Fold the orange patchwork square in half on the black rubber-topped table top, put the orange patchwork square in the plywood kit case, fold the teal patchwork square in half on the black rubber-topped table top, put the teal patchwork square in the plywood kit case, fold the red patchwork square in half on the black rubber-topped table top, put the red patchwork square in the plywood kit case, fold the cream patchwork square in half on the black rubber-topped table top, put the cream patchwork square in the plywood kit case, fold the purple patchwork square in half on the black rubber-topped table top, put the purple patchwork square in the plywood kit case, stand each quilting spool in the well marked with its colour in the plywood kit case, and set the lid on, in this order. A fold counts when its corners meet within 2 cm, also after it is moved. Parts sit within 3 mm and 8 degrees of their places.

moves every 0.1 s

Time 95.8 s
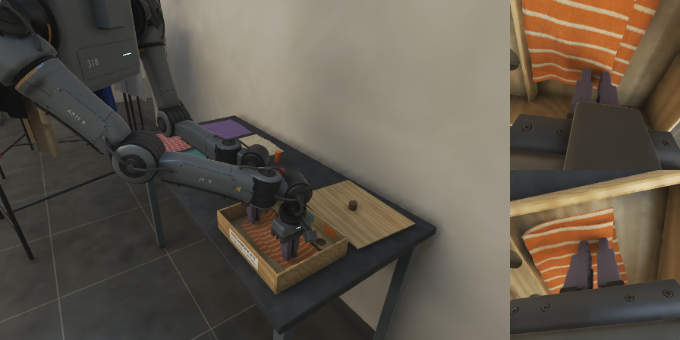C529 R525657409500600501417500444012e438577403 L501657448499600500417500445012e432593502

R501510499 L500509501
R501505500 L500506500
R500504500 L500505500
R499504500 L500504500
R500503500
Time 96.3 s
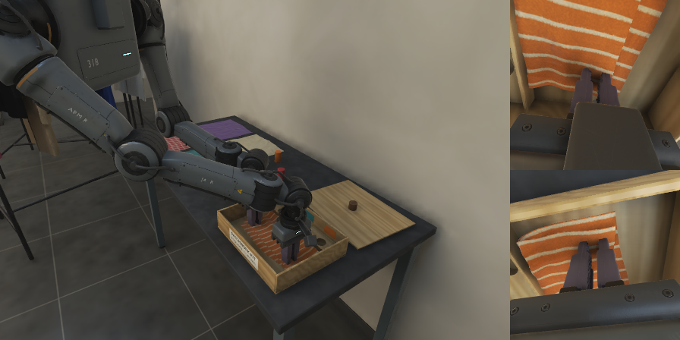C529 R525659409500600501417500444012e440575402 L501660448500600500417500445012e432593502

hold
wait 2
R499503499 L499502499
R499502498 L498502498
R499502496 L498502496
R500502496 L497502495
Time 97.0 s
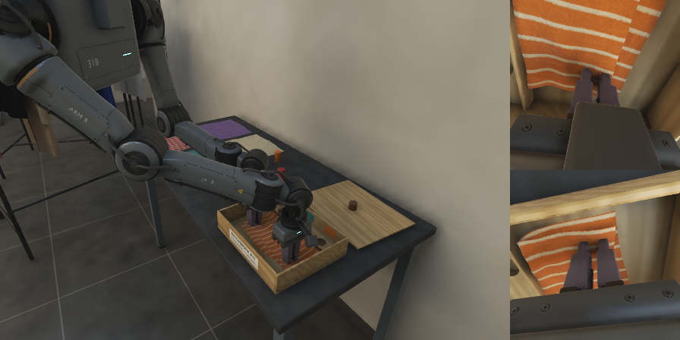C529 R526659408500600501417500444012e440575402 L501660447500600500417500445012e432593501

R500502495 L496502495
R499502495 L496502495
R499502495 L496502495
R499502496 L496501494
R499502496 L497501495
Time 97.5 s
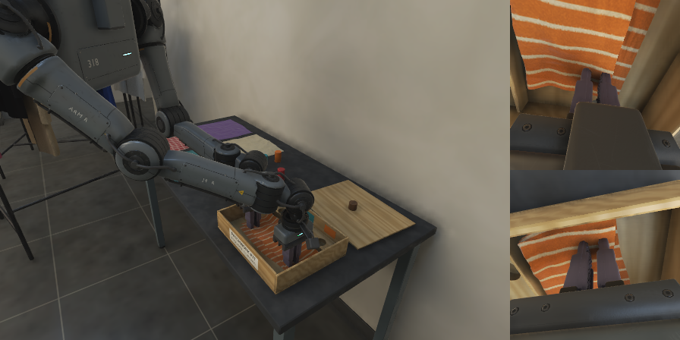C529 R526659406500600501417500444012e441575401 L500659445500600500417500445012e432593500

R499502496 L497501496
hold
R499502499
hold
hold
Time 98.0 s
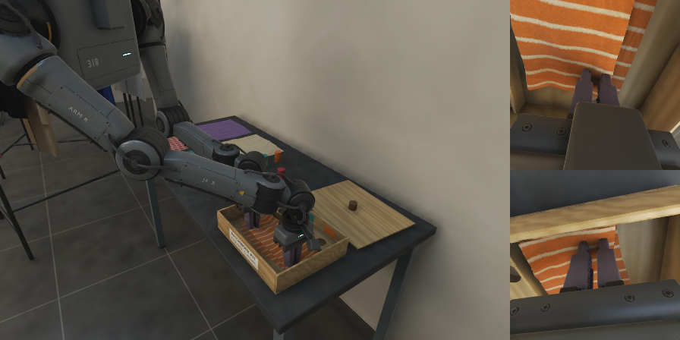C529 R527659405500600501417500444012e441574401 L500660444500600500417500445012e432592500

R494502498 L496501498
R490502496 L492501497
R488502496 L489501497
R488502496 L490501497
R488502496 L491501498
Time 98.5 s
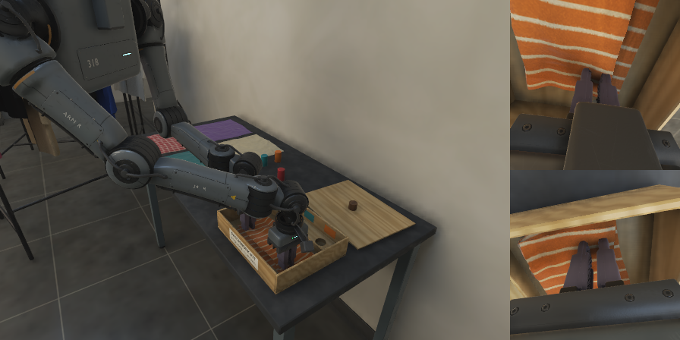C529 R522659404500600501417501444012e436579400 L496659442500600500417500445012e430593500

R488502495 L491501497
R488502495 L490501497
R488502496 L491501497
R488502496 L491501497
R488502496 L491501497
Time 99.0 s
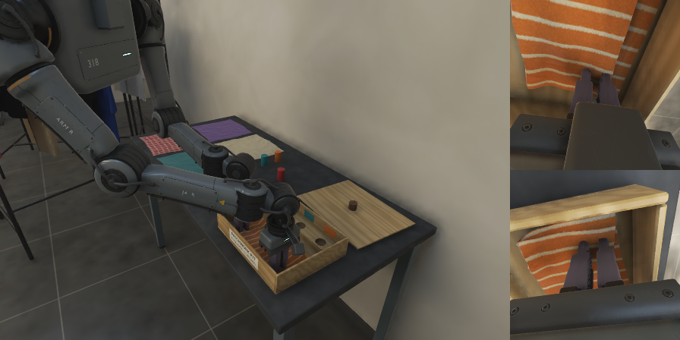C529 R517659401500600501417501444012e429584399 L491659440500600500417500445012e428594501

R491502496 L493501498
R494502497 L495501498
R496502498 L496501498
R496502498 L496501498
R496502499 L497501498
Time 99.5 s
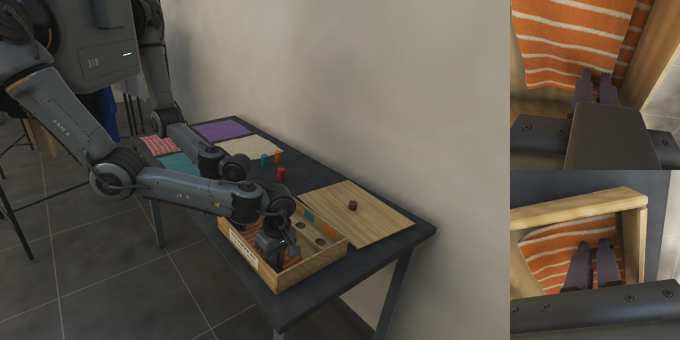C529 R515659400500600501417501444012e427585399 L489659439500600500417500445012e427594501

L498501499
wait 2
R497502499 L498501499
R497502498 L497501498
R496502497 L497501497
R496502497 L497501497
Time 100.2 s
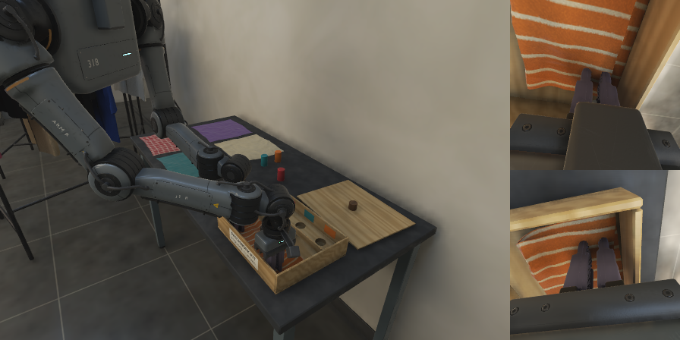C529 R514659399500600501417501444012e426586398 L488660439500600500417500445012e427594501

R496502497 L496501496
R497502497 L496501496
R497502497 L496501496
R497502496 L497501497
R497502497 L497501497
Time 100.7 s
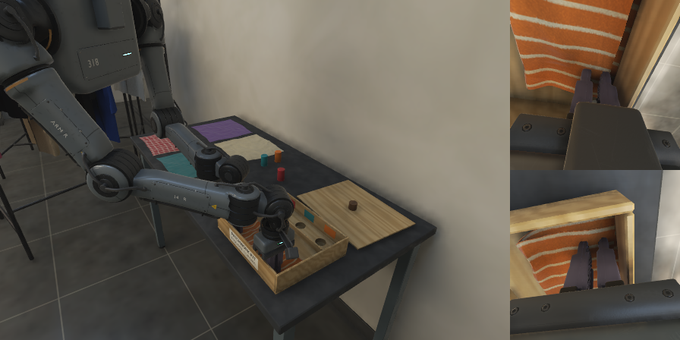C529 R513659398500600501417501444012e425586398 L487659437500600500417500445012e427594501

L498501498
hold
hold
R499497499 L500496500
R500492500 L500491500
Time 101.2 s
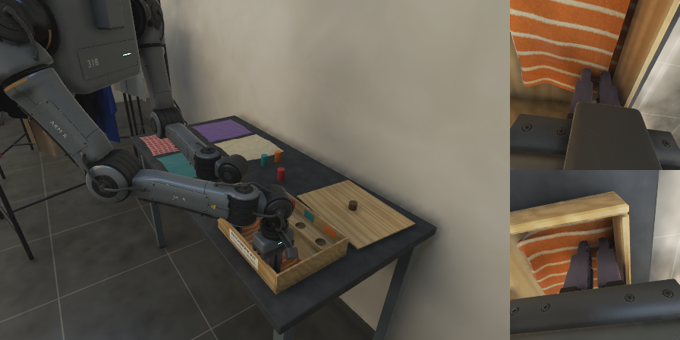C529 R513658398500600501417500444012e425586398 L487658437500600500417500445012e427594501

R501489501 L502488501
R503488502500500500504 L504489502500500500504
R504489503 L505489503
R506488504500500500510 L506488503500500500511
R508486506 L508486504
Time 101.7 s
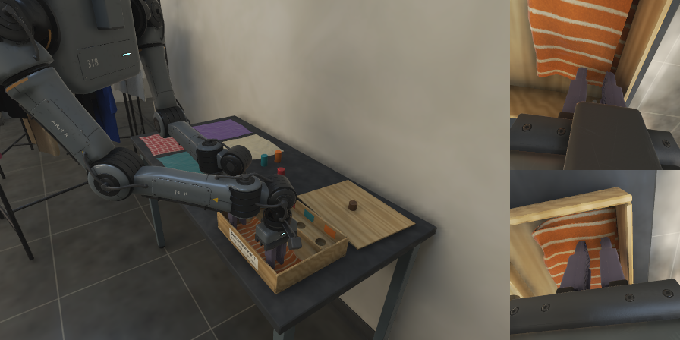C529 R515652400500600501417501444022e426586399 L489652438500600500417500445023e429594503

R509484508500500500512 L510485506500500500507
R509483508 L511483507
R509483508500500500506 L511483507500500500506
R510483507 L511483507
R509484507500500500505 L510484507500500500504
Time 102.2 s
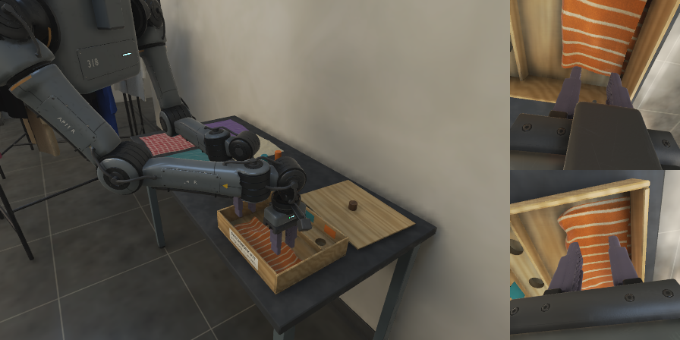C529 R520643404500600501417501444040e430583401 L495642442500600500417500445040e433593506

R508486506 L509486505
R506489505 L506489504
R502494503 L504493502
hold
R500500500
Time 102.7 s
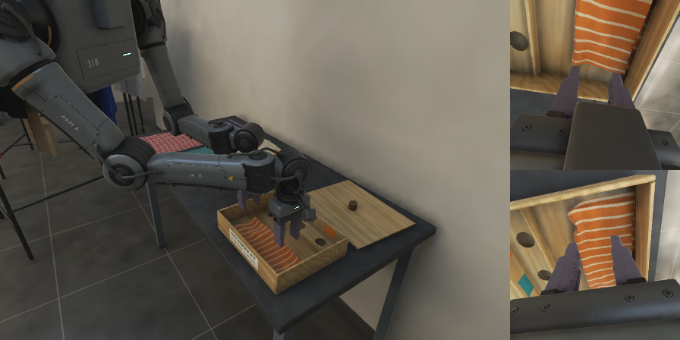C529 R522639406500600501417500444040e432582403 L497638444500600500417500445040e436593507

hold
hold
hold
B499501503
B497504510
B494508521
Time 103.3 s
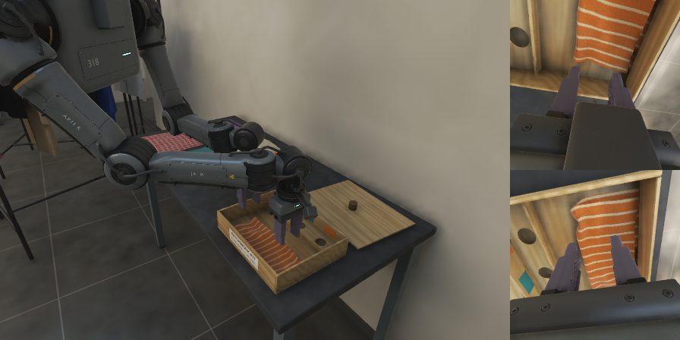C529 R523638408500600501418501443040e433582404 L497638445500600500417500444040e435593508

B490511532
B486515543
B483518552
B481520559
B479522566
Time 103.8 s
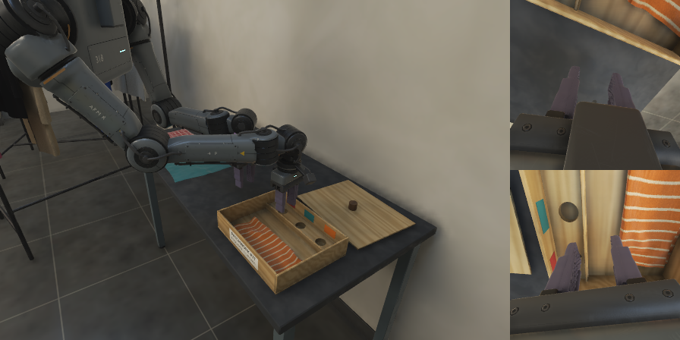C529 R525638447500600501430501428040e437582423 L492638479500600500430500428040e421593525

B477524571
B476526575
B475526577
B475526578
B475526576
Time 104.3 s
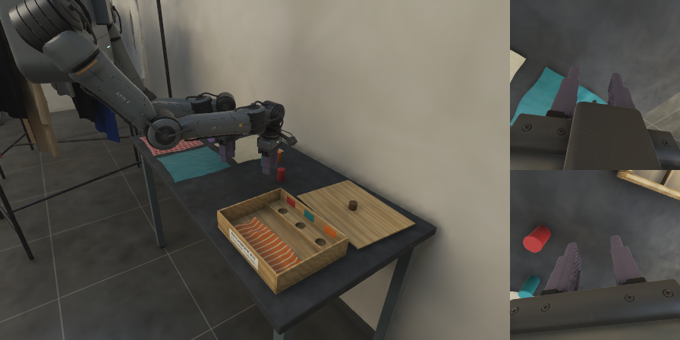C529 R513639504500600501454500411040e436581455 L472638525500600500454500411040e391593548

B476525573
B478523568
B480521562
B482519555
B485516547
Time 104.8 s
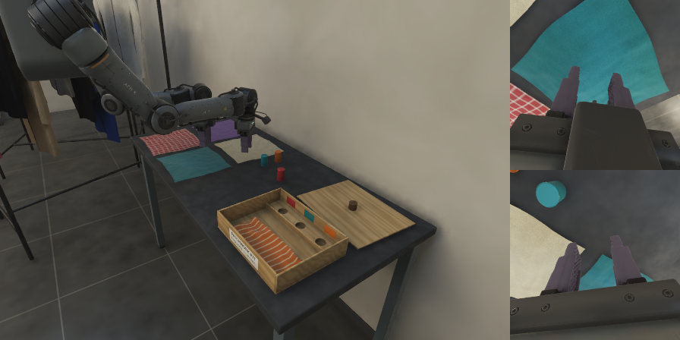C529 R490639547499600501477500403040e428581481 L446638557500600500476500403040e361593561

B489513537
B492509527
B495505516
hold
R501500499
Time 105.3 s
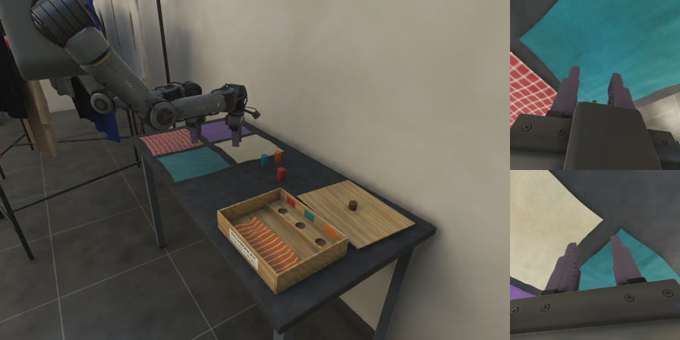C529 R482639558499600501484500401040e423582490 L437638565500600500484500401040e349593563

hold
hold
hold
hold
hold
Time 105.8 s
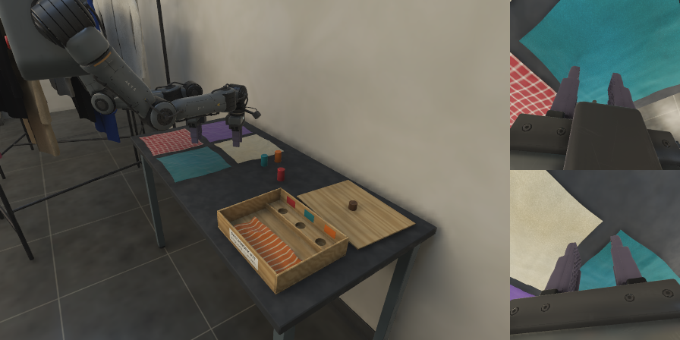C529 R482639557499600501484501401040e423582490 L438638565500600500483500401040e350593563

R496500497500503500500 L497501502500503500500
R490501493500507500500 L492501504500507500500
R485503490500509500500 L489502505500509500500
R484503489500510500500 L489502505500510500500
R483502488500512500500 L489502505500512500500
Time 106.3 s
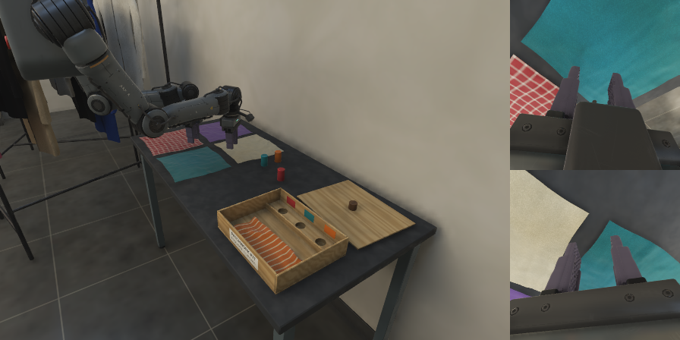C529 R476639553500600501469501405040e417586486 L433639567500600500469500405040e345594564

R482502488499513500500 L488502506500513500500
R479503487499514500500 L487503507500513500500
R477503486500514500500 L487503507500514500500
R477503486500514500500 L488503506500515500500
R476503486500514500500 L488503505500514500500
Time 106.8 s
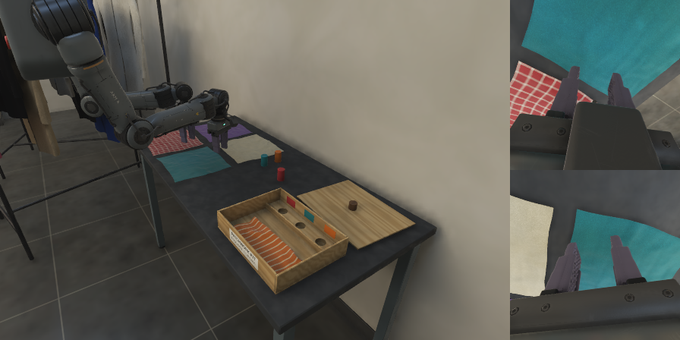C529 R464641546500600501445501417040e407592477 L426641571500600500444500417040e338596563

R476502488500514500500 L489503505500514500500
R475503488499514501500 L489503506500514500500
R476503488499514501500 L491502505500514500500
R477502489500513500500 L492502504500513500500
R478502491500512500500 L492503503500512500500
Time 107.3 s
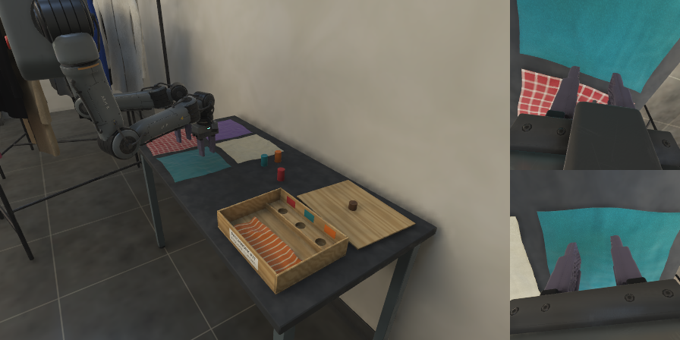C529 R451642539500600500425500434040e398596467 L421642573500600499425500434040e332597561

R480503492500511500500 L493502503501511500500
R483502494500509500500 L494502502501509500500
R486501495500508500500 L496501502500507500500
R492501496 L498500501500504500500
hold
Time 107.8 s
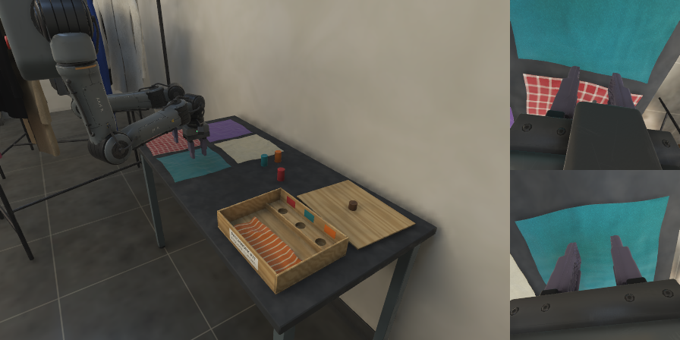C529 R443643536500600500417501445040e394597460 L418643574500600500417500445040e330597561

hold
hold
hold
R500507500 L500507500
R500514500 L500514500
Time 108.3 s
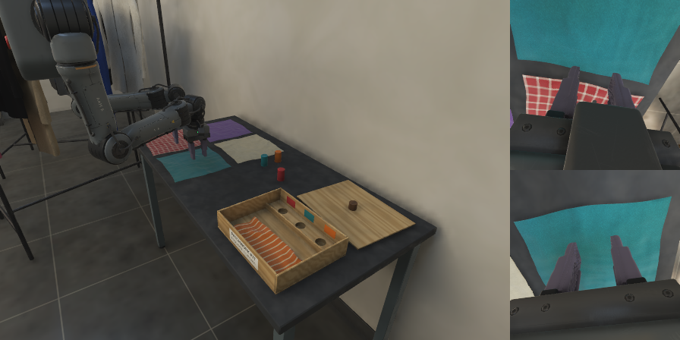C529 R444645536500600500417500444040e394597461 L419645574500600500417500444040e329597561

R499518499 L499519499
R500521499 L499521499
R500522499 L500522499
R500522500 L500522499
R500519500 L500519500
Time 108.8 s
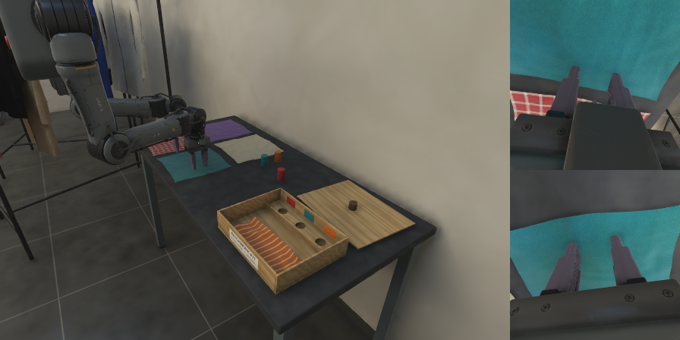C529 R444656536500600500417500444040e394597460 L418656574500600500417500444040e329597559

R500515500 L500516500
R500510500 L501510500
R500506500 L500506500
R500505500 L500504500
R499504500 L500504500
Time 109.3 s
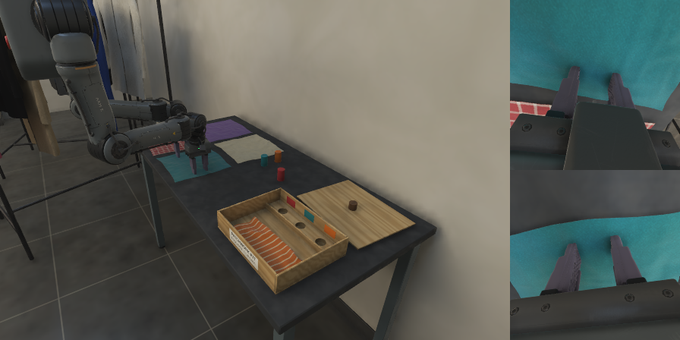C529 R444661536500600500417500444040e394597460 L418661574500600500417500444040e330597558

R500502500
L500501500
R500502500500500500497
R500502500500500500490
R500502500500501500497
R500502500500501500490
R500501500500500500490
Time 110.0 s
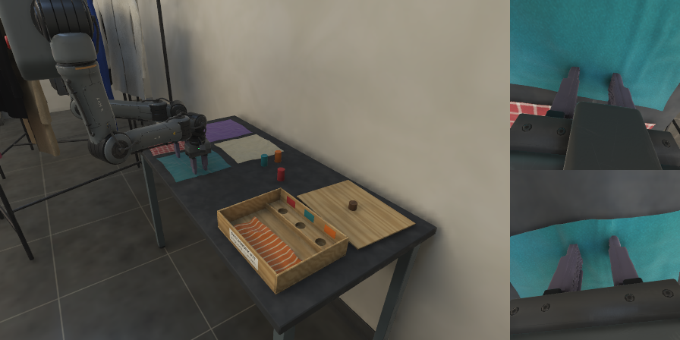C529 R444661536500600500416500445031e394597461 L418661574500600500417500444040e330597558

R499502499500500500509
hold
hold
hold
hold
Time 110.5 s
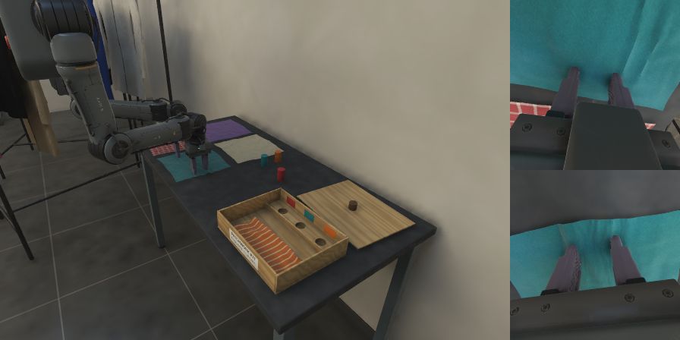C529 R444661536500600500417500445040e394597461 L418661574500600500417500444040e330597558

hold
hold
R499502499500500500492 L500501500500500500491
hold
R499502499500500500492
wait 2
L500502500500500500490
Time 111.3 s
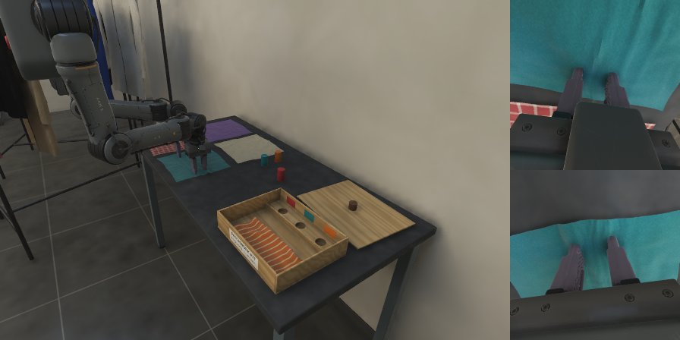C529 R443661536500600500417500445032e394597461 L418661574500600500417500444031e330597558

hold
L499501500500500500509
hold
hold
hold
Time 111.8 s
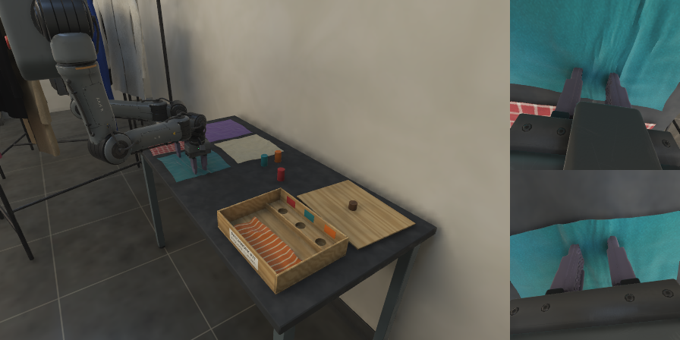C529 R443661536500600500417500445033e394597461 L419661574500600500417500444033e330597558

hold
R500502500500500500492 L499502500500500500491
hold
hold
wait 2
R500502499
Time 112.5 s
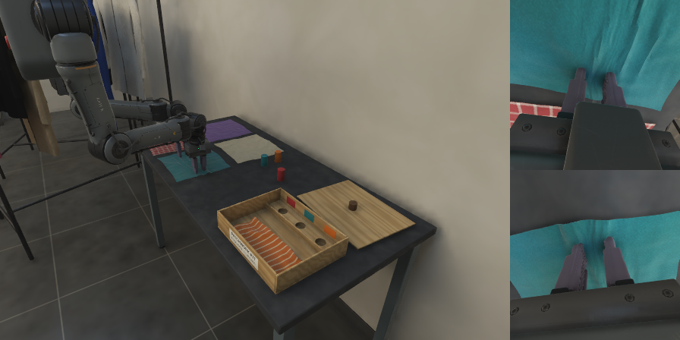C529 R443661536500600500417500445025e394597461 L418661574500600500417500444025e330597558

R500502499500500500492 L500502500500500500493
hold
hold
hold
R500502499500500500493 L499501500500500500492
hold
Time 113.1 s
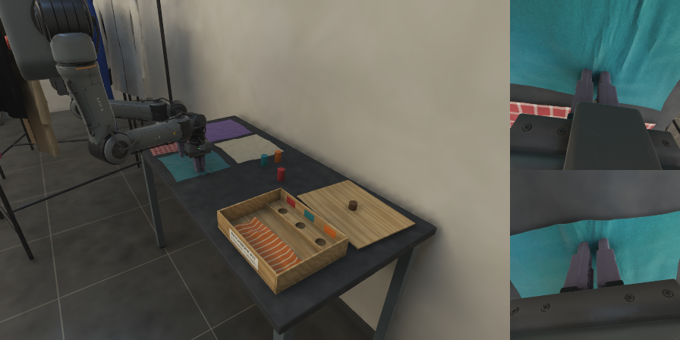C529 R443661536500600500417500445012e394597461 L418661574500600500417500445010e330597558

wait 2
R500501499500500500495 L500501500500500500497
L500501500500500500497
R500501500500500500504
hold
R500501500500500500495 L500501500500500500495
